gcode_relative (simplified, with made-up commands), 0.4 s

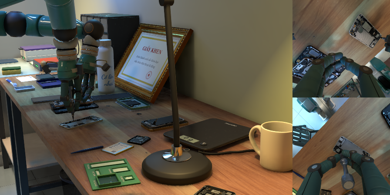R 489 -85 66, 1 0 -100, 63 78 0, 4, tips 0 -10 145, 12 9 146, -12 13 145. L 562 49 56, -29 -12 -95, -70 -65 29, 0, tips 0 6 145, 12 -4 146, -12 -3 146. Base. Camera 172 -1256 391, 43 87 -25, 90 -45 -2

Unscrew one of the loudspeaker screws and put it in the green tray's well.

T1 G91 G1 X1.6 Y2.5 Z0.3 A0.5 B0.0 C-44.5 S0.0
T1 M100 (thumb) 0.0 3.7 -1.9
T1 M100 (index) 0.0 -3.7 -1.3
T1 M100 (middle) 0.0 -3.9 -1.4
